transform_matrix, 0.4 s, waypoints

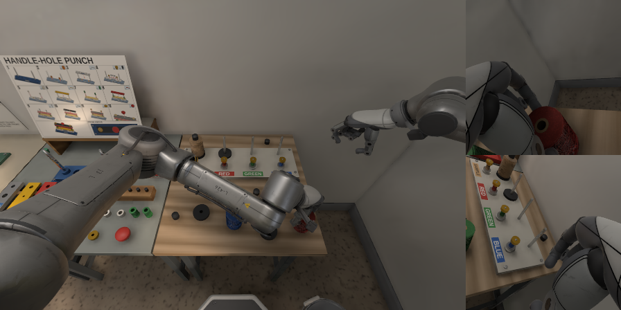R 547 -350 223, 0 0 -100, 71 70 0, 28, tips 15 20 123, 17 81 124, 7 47 80, -11 43 71. L 394 -228 70, -12 -8 -99, -58 82 0, 30, tips 14 -18 125, 16 -82 125, 7 -47 72, -11 -44 64. Base. Head 0 48. Camera 134 -3 650, 67 0 -74, 0 -100 0
right matrix: -0.702 0.712 -0.002 0.547 0.712 0.702 0.001 -0.350 0.002 -0.001 -1.000 0.223; gripper: 0.028; thumb: 0.015 0.020 0.123; index: 0.017 0.081 0.124; middle: 0.007 0.047 0.080; ring: -0.011 0.043 0.071
left matrix: -0.809 -0.576 -0.116 0.394 -0.571 0.817 -0.081 -0.228 0.141 0.001 -0.990 0.070; gripper: 0.030; thumb: 0.014 -0.018 0.125; index: 0.016 -0.082 0.125; middle: 0.007 -0.047 0.072; ring: -0.011 -0.044 0.064
base: 0.000 0.000 0.000
head: -0.002 0.837

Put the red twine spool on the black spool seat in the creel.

right thumb: 0.014 0.020 0.123; index: 0.016 0.081 0.124
left matrix: -0.809 -0.576 -0.115 0.394 -0.570 0.817 -0.082 -0.228 0.141 -0.001 -0.990 0.078; gripper: 0.016; thumb: 0.014 -0.029 0.124; index: 0.018 -0.072 0.123; middle: 0.007 -0.048 0.068; ring: -0.011 -0.045 0.061
